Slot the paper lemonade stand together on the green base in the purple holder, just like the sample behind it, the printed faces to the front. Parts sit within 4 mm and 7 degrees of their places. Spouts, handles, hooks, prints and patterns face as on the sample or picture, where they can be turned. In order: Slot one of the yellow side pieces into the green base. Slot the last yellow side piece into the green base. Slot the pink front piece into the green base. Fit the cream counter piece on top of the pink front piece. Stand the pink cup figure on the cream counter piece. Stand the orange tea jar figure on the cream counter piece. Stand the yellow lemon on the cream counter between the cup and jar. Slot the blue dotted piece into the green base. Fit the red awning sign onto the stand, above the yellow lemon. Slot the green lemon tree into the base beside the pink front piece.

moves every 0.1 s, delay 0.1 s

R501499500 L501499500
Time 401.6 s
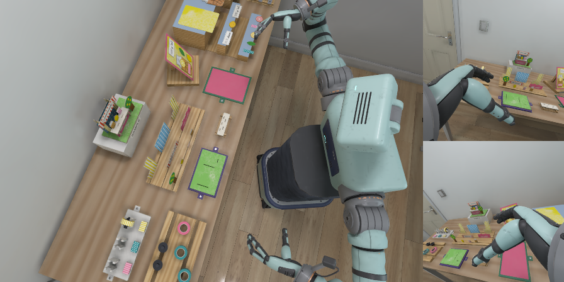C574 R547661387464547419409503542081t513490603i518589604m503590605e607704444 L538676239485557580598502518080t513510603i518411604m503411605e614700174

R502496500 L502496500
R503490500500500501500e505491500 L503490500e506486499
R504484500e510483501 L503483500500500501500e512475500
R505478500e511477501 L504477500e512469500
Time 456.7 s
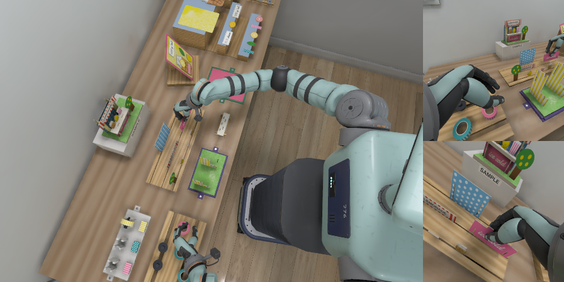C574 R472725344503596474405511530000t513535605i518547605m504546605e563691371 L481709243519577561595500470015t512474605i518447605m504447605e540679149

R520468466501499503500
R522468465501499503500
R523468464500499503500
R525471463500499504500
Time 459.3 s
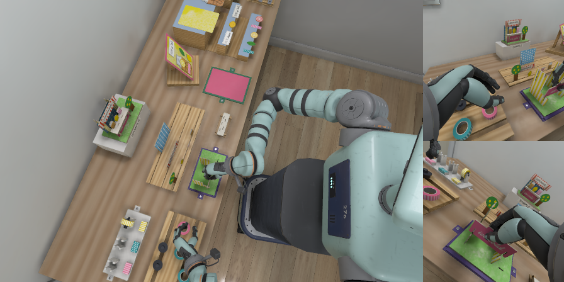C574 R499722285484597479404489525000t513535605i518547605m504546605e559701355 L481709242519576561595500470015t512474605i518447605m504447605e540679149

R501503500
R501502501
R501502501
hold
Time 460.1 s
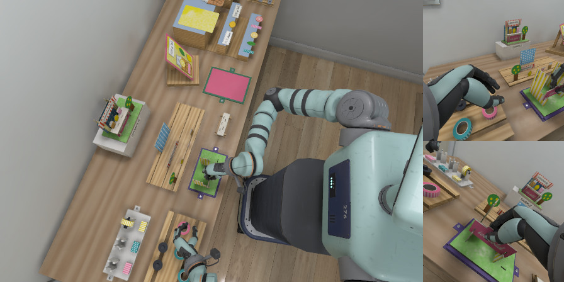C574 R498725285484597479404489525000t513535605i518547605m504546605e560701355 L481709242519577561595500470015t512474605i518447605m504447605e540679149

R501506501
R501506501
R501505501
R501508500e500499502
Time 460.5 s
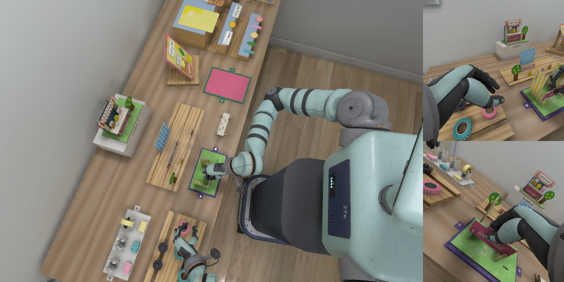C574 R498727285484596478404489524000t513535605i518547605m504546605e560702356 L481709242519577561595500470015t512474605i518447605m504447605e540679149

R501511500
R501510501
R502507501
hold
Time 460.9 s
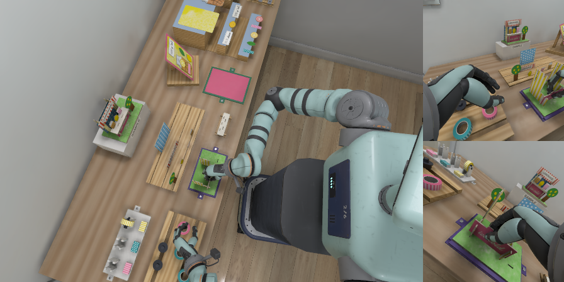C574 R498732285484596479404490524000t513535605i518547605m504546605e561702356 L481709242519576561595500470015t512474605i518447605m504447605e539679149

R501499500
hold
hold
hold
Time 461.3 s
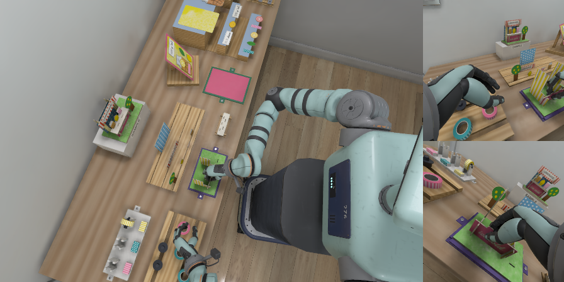C574 R499732285484596478404490524000t513535605i518547605m504546605e561702356 L481709242519577561595500470015t512474605i518447605m504447605e539679149

Rt500502499i500499500m500499500
Rt499500500i500499500m500499500
Rt500499500i500501500m500501500
Rt500498500i500502500m500502500
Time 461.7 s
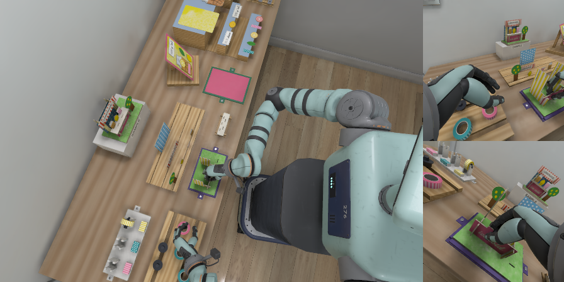C574 R499732285484596478404490524000t513535605i518547605m504546605e561702356 L481709242519577561595500470015t512474605i518447605m504447605e539679149

Rt500498500i500503500m500503500
Rt500497500i500503500m500503500
Rt500492500i500506500m500506500
Ri500504500m500504500
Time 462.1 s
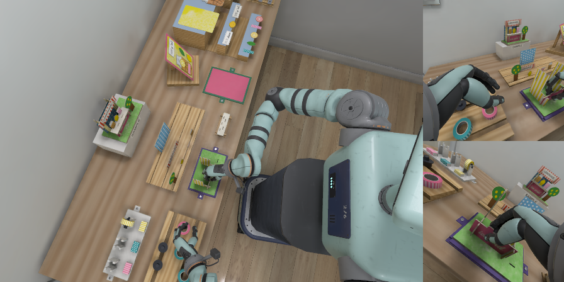C574 R499733285484596478404490524004t512533605i518549605m504548605e561702356 L481709242519576561595500470015t512474605i518447605m504447605e539679149

Ri500502500m500503500
Rt500498500
hold
hold
hold
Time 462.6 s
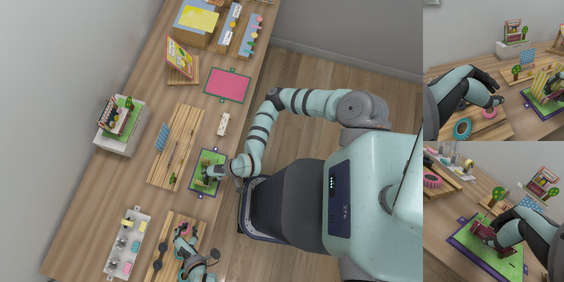C574 R499733285484596478404490524015t512525605i518553605m504553605e561702356 L481709242519577561595500470015t512474605i518447605m504447605e540679149

hold
R501492502
R501484503
R502475504
R501467507501500499500t500498500i500502500m500502500e490490503
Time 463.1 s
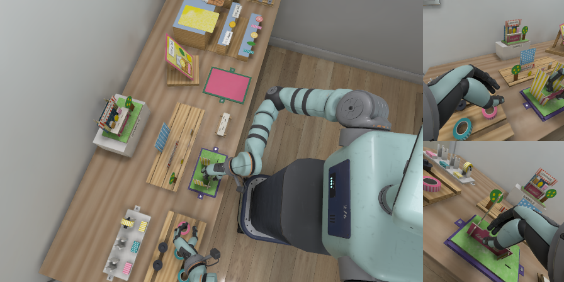C574 R499729286484596478404490524015t512525605i518553605m504553605e561702356 L481709242519576561595500470015t512474605i518447605m504447605e539679149

R497460513502501498500t500493500i500508500m500508500e486484506
R493456521503501497500t500488500i500512500m500512500
R491461532504501497500
R491471540504502496500
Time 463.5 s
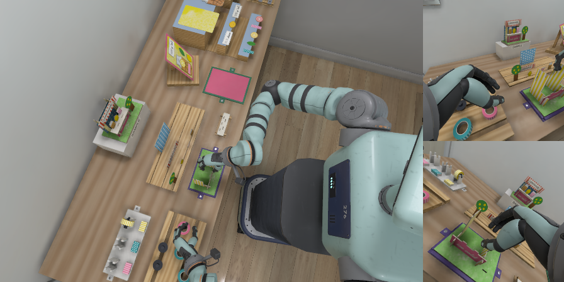C574 R496711293487597482403492525032t512517605i518562605m503562605e556695359 L481709242519576562595500470015t512474605i518447605m504447605e539679149

R495487547505502496500
R500502550505502496500
R506513549505502496500
R511520547505502497500
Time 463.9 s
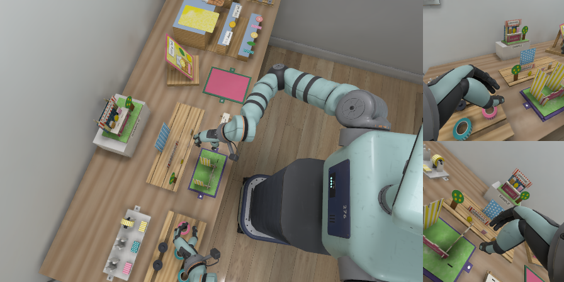C574 R495708314493599489404496527039t512513605i518565605m503565605e560688370 L481709242519576561595500470015t512474605i518447605m504447605e540679149

R515525543504502497500
R519527540504502497500
R522529538503502497500
R524529536502501498500
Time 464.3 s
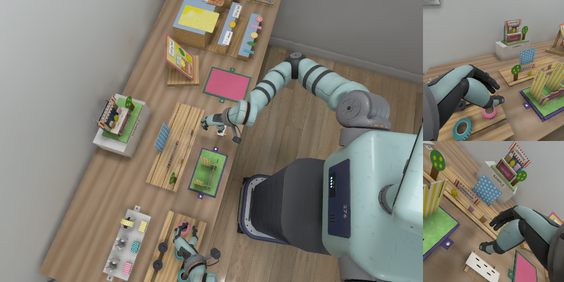C574 R502720333497600495404499530039t512513605i518565605m503565605e576686381 L481709242519576561595500470015t512474605i518447605m504447605e540679149

R524527533
R523525528501500500500
R517518520
R511510512
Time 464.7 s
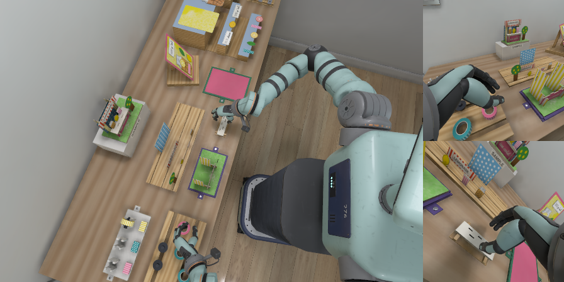C574 R512732347498600496405500530039t512513605i518565605m503565605e593684387 L481709243519577561595500470015t512474605i518447605m504447605e540679149

R505504505
hold
hold
hold
hold
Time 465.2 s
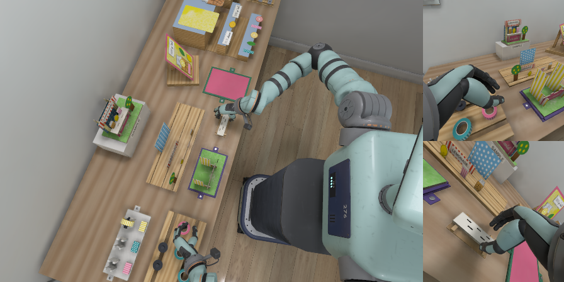C574 R513734349498600497405500530039t512513605i518565605m503565605e597683388 L481709243519577561595500470015t512474605i518447605m504447605e539679149

R501504497
R500510494
R499512493
R499511493
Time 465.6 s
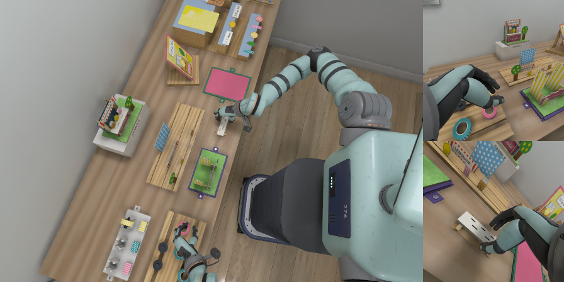C574 R513737348499600496405500530039t512513605i518565605m503565605e596685387 L481709243519577561595500470015t512474605i518447605m504447605e539679149

hold
hold
R501499500
Rt500506500i500495500m500495500
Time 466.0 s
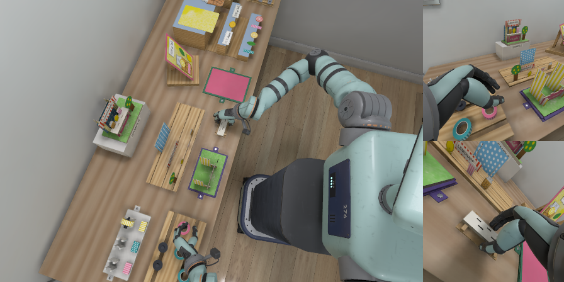C574 R513740346499600497405500530039t512513605i518565605m503565605e596688385 L481709243519577561595500470015t512474605i518447605m504447605e539679149

hold
Rt500506500i500495500m500495500
Rt500506500i500495500m500495500
Rt500505500i500495500m500495500
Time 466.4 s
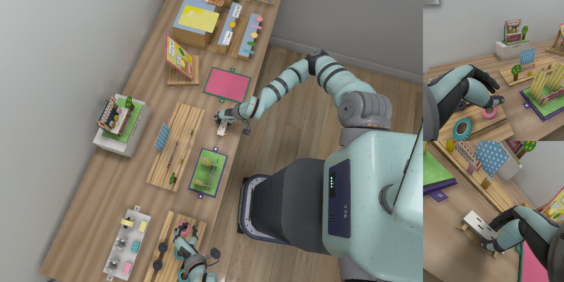C574 R513740346499600497405500530028t512519605i518560605m504560605e596688385 L481709243519577561595500470015t512474605i518447605m504447605e539679149

Rt500506500i500495500m500495500
Rt500504499i500498500m500499500
Rt501508498i500496499m500499499
Rt501510497i500495498m500498498
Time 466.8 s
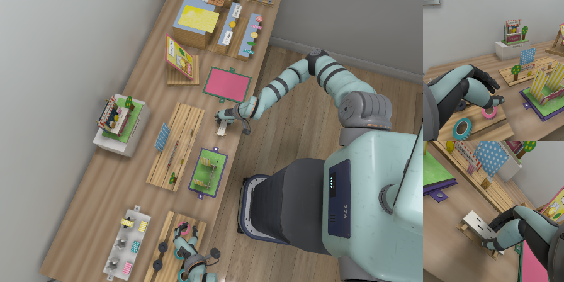C574 R513740346498600497405500530025t512520605i518558606m503558606e596688385 L481709243519577561595500470015t512474605i518447605m504447605e539679149

Rt501511497i500493498m500495498
R501495499
R501490499
R501487500e496492504
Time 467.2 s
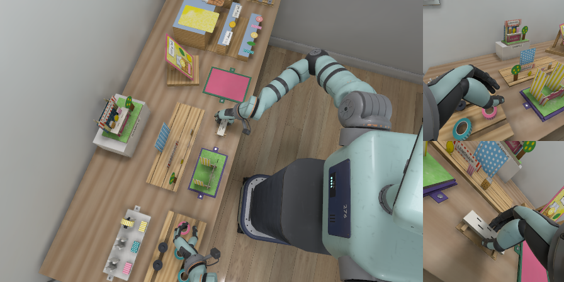C574 R513739346498600496405500530023t513522605i518558605m503558605e596688385 L481709243519577561595500470015t512474605i518447605m504447605e539679149

R501485500
R501488500
R501494500
hold
